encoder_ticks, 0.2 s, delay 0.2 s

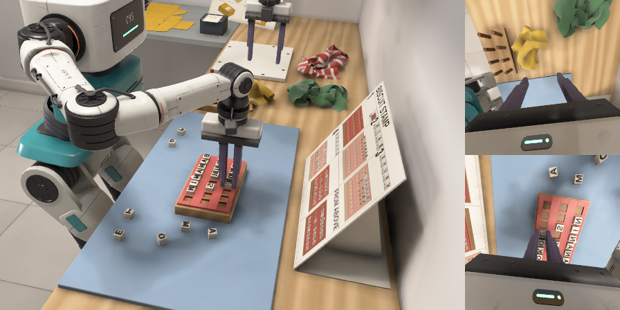R joints 83 48 -84 100 -94 92 143, 470 -233 58, 0 0 -100, -100 1 0, 17. L joints 125 40 -116 93 -64 87 135, 480 227 204, 0 0 -100, 100 -2 0, 77. Torso joints 288. Base. Camera 602 -1034 664, -13 83 -55, 98 19 5
2995,2592,1089,3190,973,3091,3676,17,3470,2506,726,3102,1317,3040,3580,77,288,0,0,2048

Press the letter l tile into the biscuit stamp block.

2995,2594,1090,3196,973,3091,3679,27,3471,2505,726,3100,1318,3042,3579,77,288,0,0,2048
